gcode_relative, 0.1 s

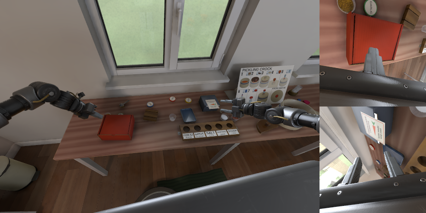R 557 -524 152, 72 45 -52, -59 1 -81, 51. L 604 255 171, 10 -45 -89, -26 -87 42, 0. Base. Camera 125 -15 762, 63 -12 -77, -19 -98 0

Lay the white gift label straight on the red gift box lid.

T1 G91 G1 X5.4 Y0.4 Z-13.2 A0.4 B0.3 C-0.4 S51.1
T2 G91 G1 X0.0 Y0.0 Z0.0 A0.0 B0.0 C0.0 S2.6
